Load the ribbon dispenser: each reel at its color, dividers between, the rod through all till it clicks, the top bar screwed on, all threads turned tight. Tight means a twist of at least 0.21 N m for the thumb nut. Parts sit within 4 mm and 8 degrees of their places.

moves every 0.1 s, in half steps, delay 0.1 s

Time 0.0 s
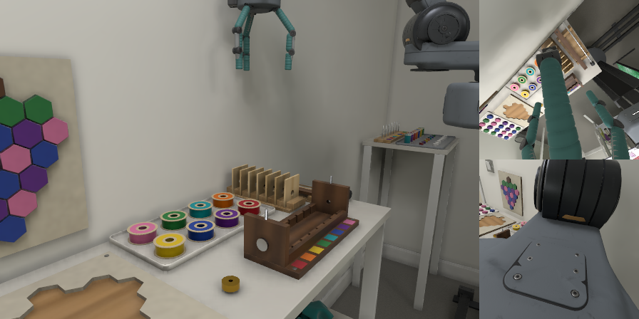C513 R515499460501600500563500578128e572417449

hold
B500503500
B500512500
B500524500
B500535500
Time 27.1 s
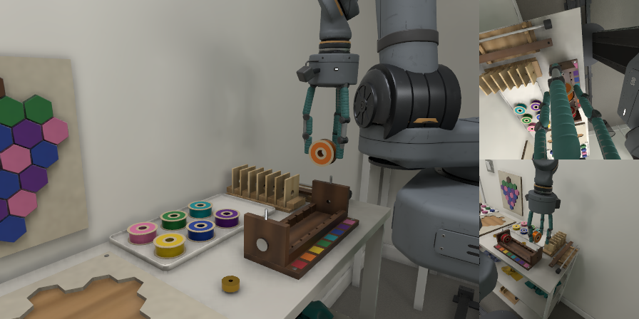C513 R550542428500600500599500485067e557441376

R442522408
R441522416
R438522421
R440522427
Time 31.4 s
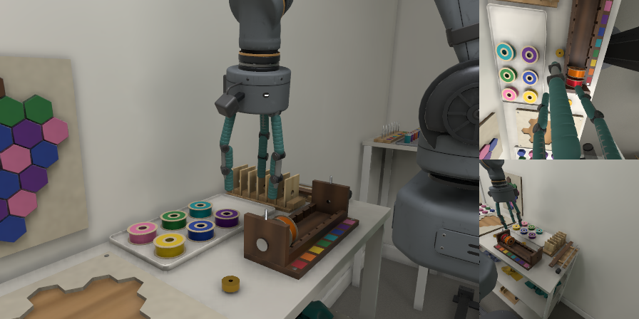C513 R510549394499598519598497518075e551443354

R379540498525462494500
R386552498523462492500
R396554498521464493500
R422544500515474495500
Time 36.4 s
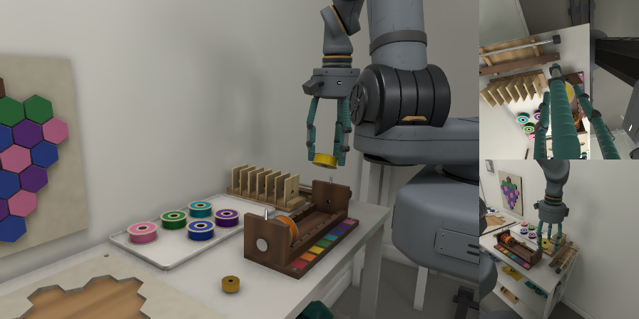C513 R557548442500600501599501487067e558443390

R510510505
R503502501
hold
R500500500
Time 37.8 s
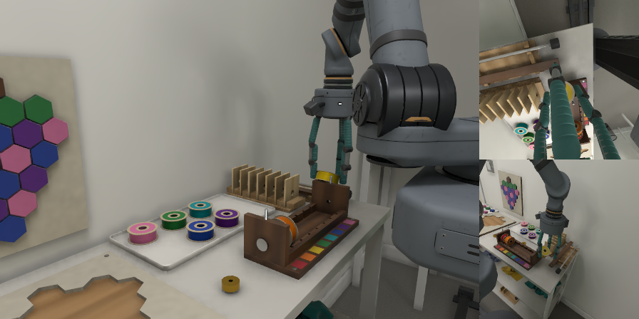C513 R558559442500600500599500485068e558447398

R489530487
R487520485
R489510485
R491504486
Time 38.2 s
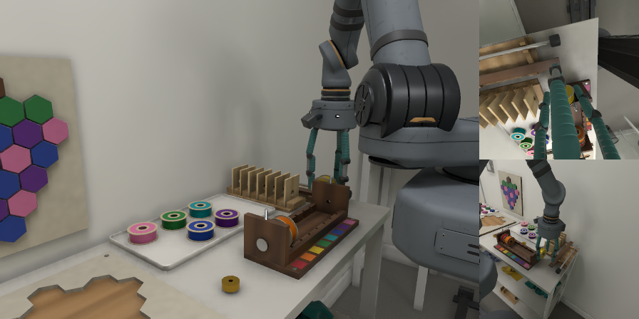C513 R557565441500600501599500485067e558449399

R491502486
R494496489
R498486494
R502456499
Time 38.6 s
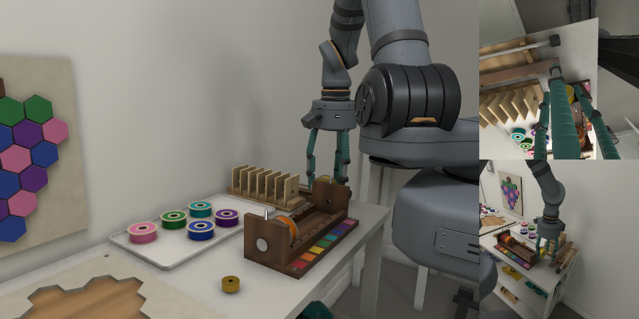C513 R557565441500600501599500485067e558449399

R504424505
R504406505
R499406496
R480432465
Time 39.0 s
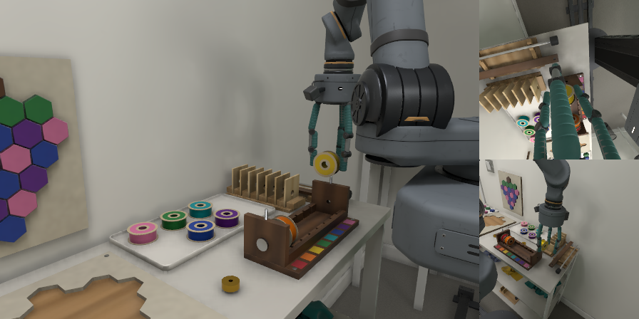C513 R557548441500600500599500485067e558444392

R460466431
R448492408
R443510399
R443520403498500501500
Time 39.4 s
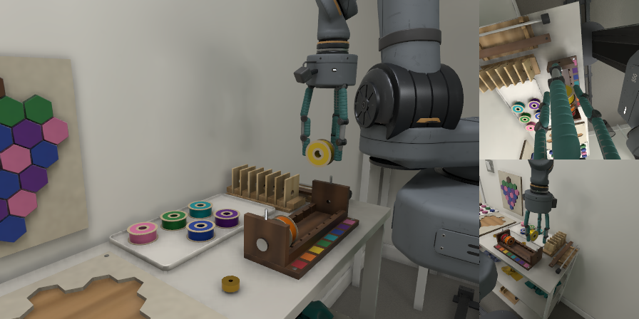C513 R549542425500600500599500485067e557441376

R444524413
R445526421
R445528428
R456522445
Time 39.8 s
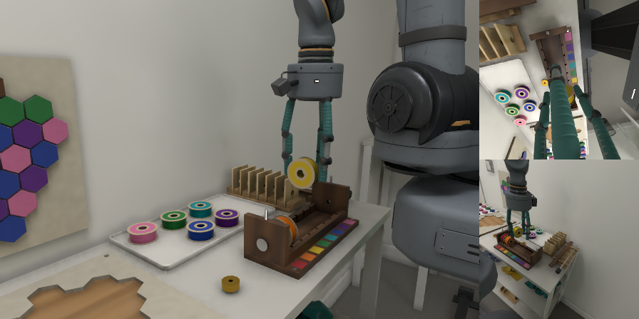C513 R537548407501600500599499485067e557440364

R468516462
R483508480
hold
hold
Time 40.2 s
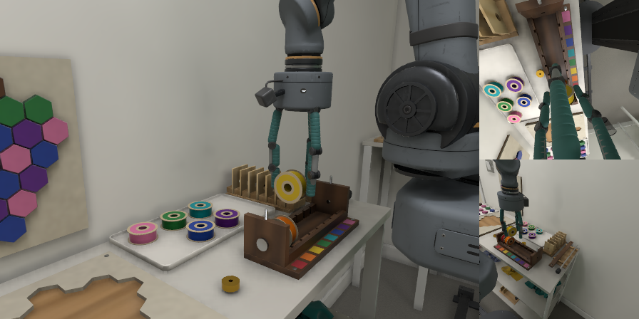C513 R531551399500600500599500485067e556441361

hold
hold
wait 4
R501504502
R503512503
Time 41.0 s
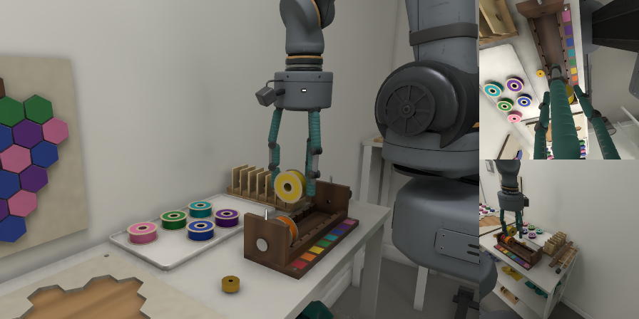C513 R531551399500600500599500485067e556441361

R503528503
R503546501
R501558502e477518533
R500562500e475522533
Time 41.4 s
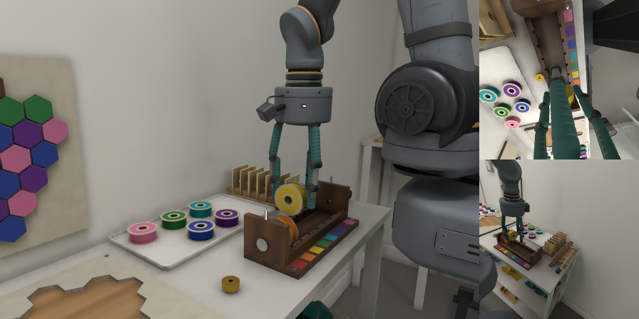C513 R532558400500600499599500485067e554442365

R502554499e480522530
R500542500
R500528500
R500514500
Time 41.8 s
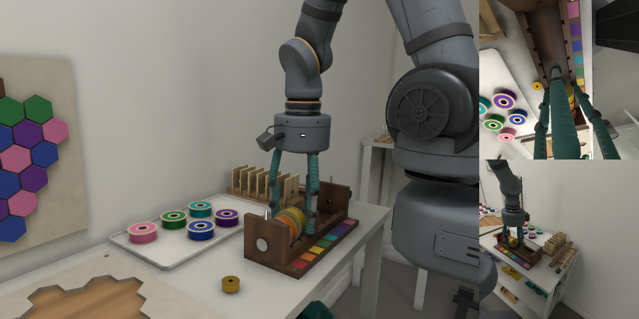C513 R532570400500600499599500485067e549446372

R500506500
Re505504496
hold
hold
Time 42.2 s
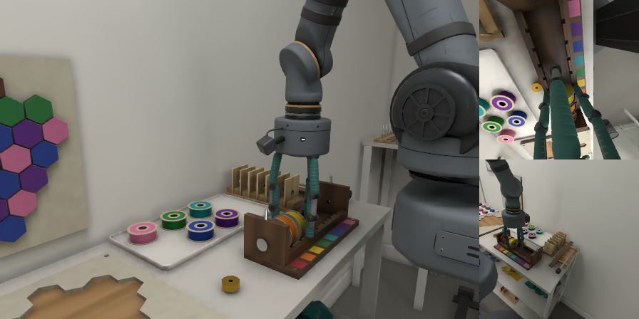C513 R532570400500600499599500485067e548447373

R500502500502500499510
R500502500502500499508
hold
hold
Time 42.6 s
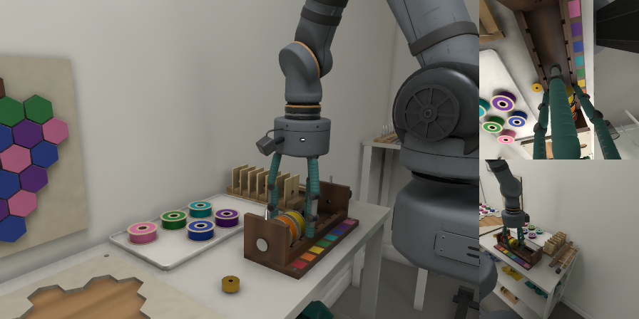C513 R532571400500600500599500485075e549448373

hold
R500498500
R500492500
R500476500
